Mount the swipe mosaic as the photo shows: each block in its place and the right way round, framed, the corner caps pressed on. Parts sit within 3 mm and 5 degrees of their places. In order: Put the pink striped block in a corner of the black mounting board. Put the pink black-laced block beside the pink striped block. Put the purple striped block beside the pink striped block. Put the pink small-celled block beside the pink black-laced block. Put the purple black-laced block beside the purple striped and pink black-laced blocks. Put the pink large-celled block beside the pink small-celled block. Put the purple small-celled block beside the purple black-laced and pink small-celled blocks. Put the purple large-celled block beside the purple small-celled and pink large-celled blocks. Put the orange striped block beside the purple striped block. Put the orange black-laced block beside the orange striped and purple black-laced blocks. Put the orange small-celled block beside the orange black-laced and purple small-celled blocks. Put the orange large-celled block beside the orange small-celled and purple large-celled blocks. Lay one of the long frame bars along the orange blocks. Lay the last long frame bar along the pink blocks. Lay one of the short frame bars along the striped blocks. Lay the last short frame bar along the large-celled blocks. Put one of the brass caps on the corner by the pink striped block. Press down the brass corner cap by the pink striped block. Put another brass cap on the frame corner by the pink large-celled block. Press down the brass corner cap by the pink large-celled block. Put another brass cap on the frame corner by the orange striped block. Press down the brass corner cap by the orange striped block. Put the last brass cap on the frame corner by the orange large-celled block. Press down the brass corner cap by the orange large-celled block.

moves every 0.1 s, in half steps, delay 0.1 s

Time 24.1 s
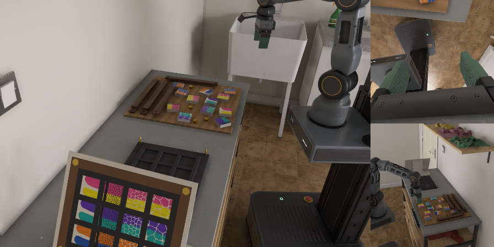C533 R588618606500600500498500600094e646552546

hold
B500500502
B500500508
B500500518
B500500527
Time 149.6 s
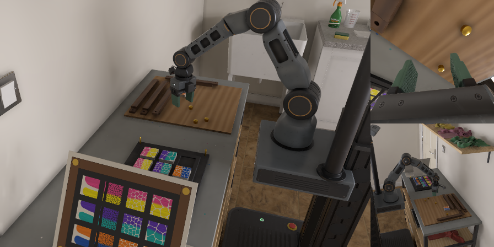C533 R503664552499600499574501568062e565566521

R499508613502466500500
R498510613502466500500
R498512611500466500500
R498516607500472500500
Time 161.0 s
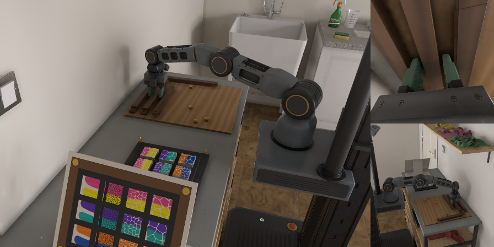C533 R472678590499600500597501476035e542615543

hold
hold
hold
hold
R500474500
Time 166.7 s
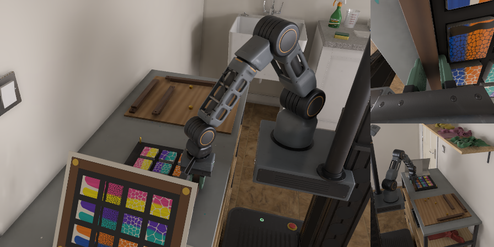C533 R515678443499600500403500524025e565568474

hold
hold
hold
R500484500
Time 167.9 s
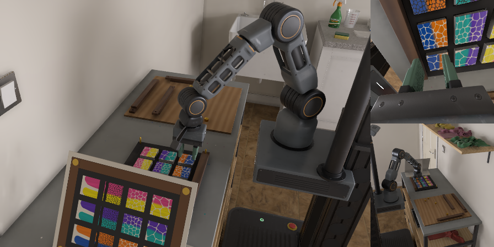C533 R507664465497600500403497524035e570562486

R460490606503500506500
R460490604503500506500
R458492607503500506500
R460496606503500506500
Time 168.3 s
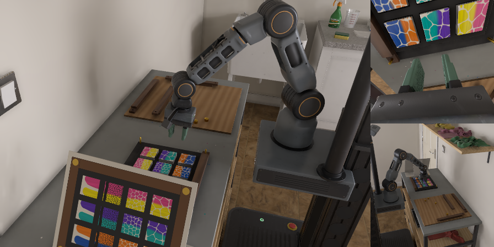C533 R498662488492600501403492524035e569561494

R460498608501500506500
R460498608501500506500
R458498607503500506500
R458500605503500506500
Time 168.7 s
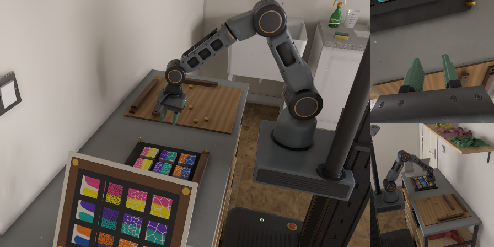C533 R489661511488599502404488524035e565563503

R460500606503500506500
R460500608503500506500
R460502606503500506500
R460504606503500506500
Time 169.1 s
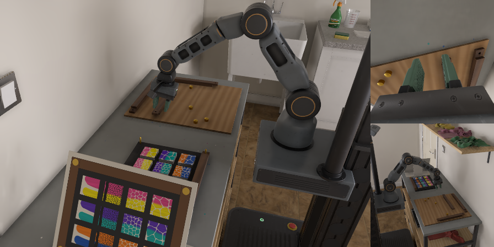C533 R480661534484599504404483524035e560568512

R460504606501502506500
R458506604501502506500
R458508605503500506500
R460510608503500506500
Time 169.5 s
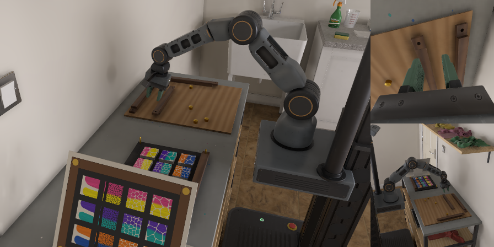C533 R472662558479598505405479524035e553577522

R460510604501500506500
R461512600501500506500
R462516594
R467518580501500504500
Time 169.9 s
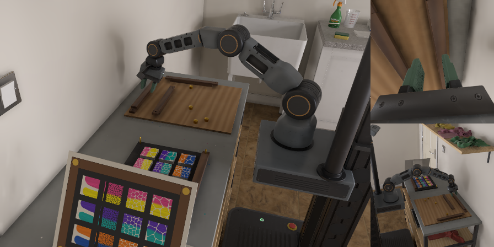C533 R463664580476597506406475524035e547592534

R476518559
R485512534
R492506513
hold
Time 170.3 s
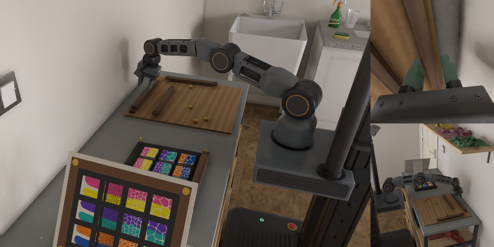C533 R459667591474596506406474524035e543611542

hold
hold
R500512500
R500524500
R500532500
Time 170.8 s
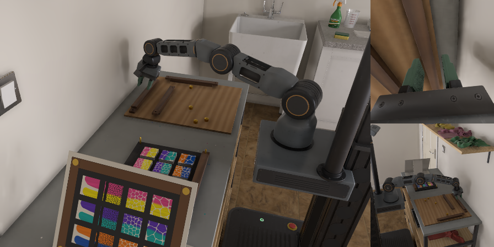C533 R459668591474596506407473524035e542612542

R500534500
R500534500
R500530500
R500520500
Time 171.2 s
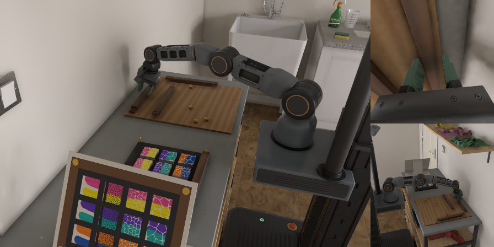C533 R459675591474596506407474524035e542615542

R502512498500500498496
R506506499501500496500
R515502496499500492500
R529500492496500483500
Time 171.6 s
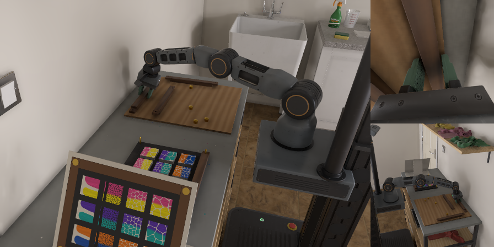C533 R459679591476597507406475524031e542616542

R542500489493500477500
R546500488493500473500
R546500488493500475469
R532500490494500483500
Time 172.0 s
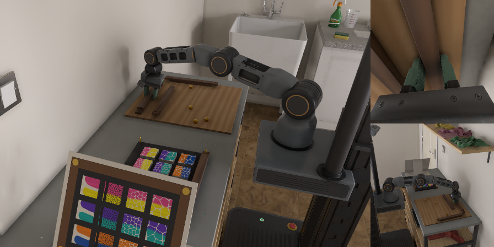C533 R467679589491600503403490524031e542615542

R517500496497500492500
hold
R500500500500500498500
hold
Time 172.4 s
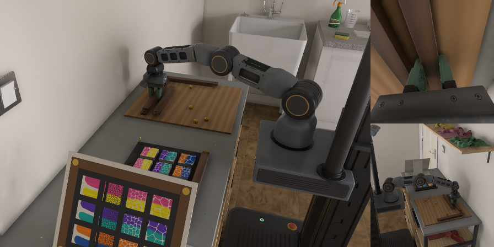C533 R472679588499600500403499524025e542614542

hold
R500474500
R501448496
R498436482
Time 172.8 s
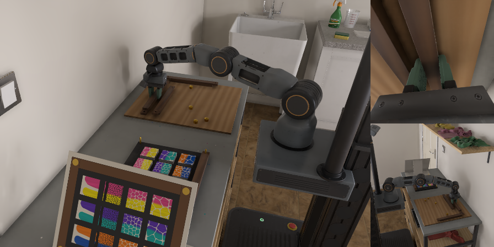C533 R472677588500600500403500524025e542614542

R495440461
R490446434
R489452414
R487462399
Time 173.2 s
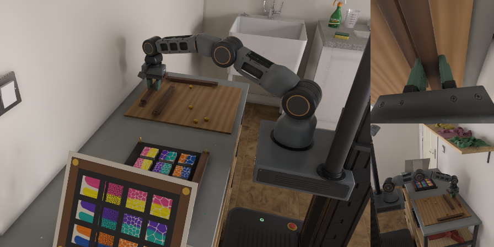C533 R471664580499600501403499525025e543602537

R487470397
R485476395
R485480395
R486486393
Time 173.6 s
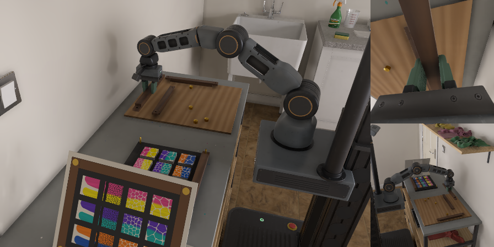C533 R468657558499600501403499525025e544589526

R486490393
R485492395
R485494395
R486498393
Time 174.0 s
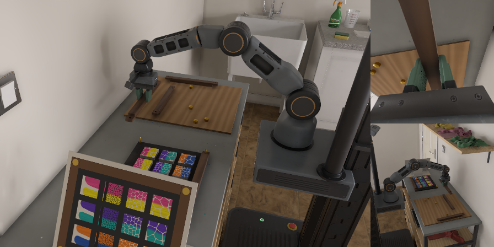C533 R465655534499600501403499525025e545584515

R486498391
R488502394
R487504396
R485508395
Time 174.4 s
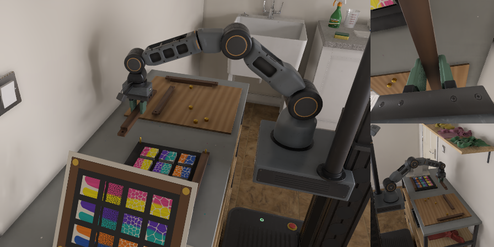C533 R462655511500600501403499525025e544583505

R485510395
R486514393
R485516395
R485522395
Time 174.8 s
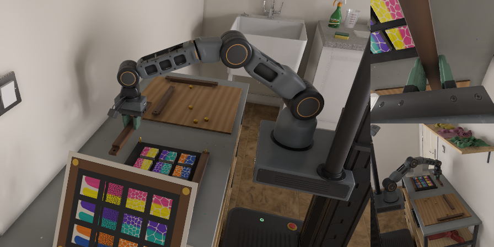C533 R459657488500600500403499525025e541587495

R487526399
R488532408
R488534418
R492534438
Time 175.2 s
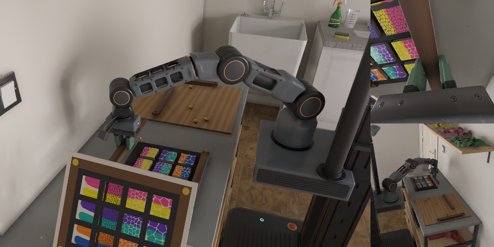C533 R456663466500600500403500525025e537596484

R495528461
R498516482
hold
hold
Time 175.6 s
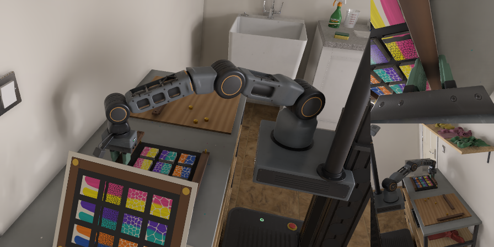C533 R455669456500600500403500524025e535604479

hold
hold
hold
R500504502
R500508502
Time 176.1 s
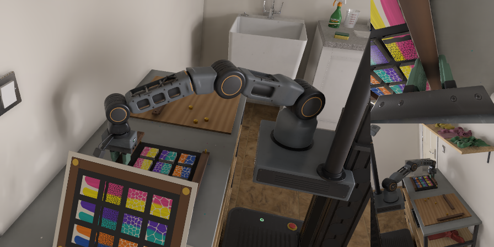C533 R455669456500600500403500524025e535604479

R500512502
R500514500
R500520500
R500524500
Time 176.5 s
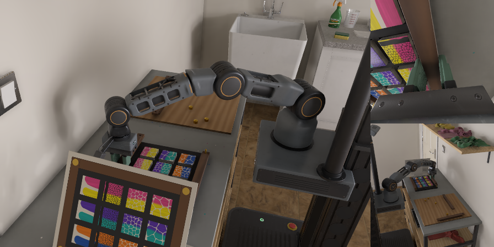C533 R455672456500600500403500524025e535605479

R500524500
R500522500
R498516500
R498510502
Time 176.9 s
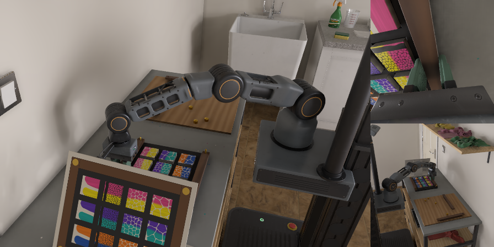C533 R455677456500600500403500524025e534607479

R498504502
hold
hold
R498502502500500502510
R498502502500500502507
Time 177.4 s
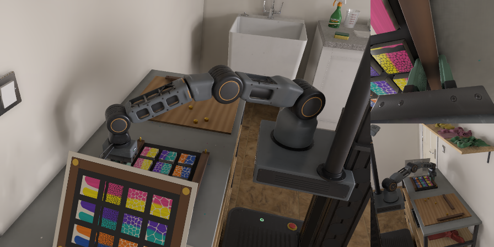C533 R455678456500600500403500524025e534608479

hold
hold
R500484500
R500458498
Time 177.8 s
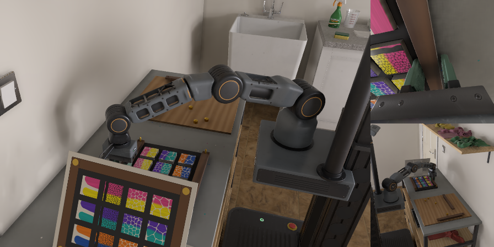C533 R454678457499600500403499525032e534608479

R504444513500500500506
R509450538
R516460567498500500500
R521468587496500499500
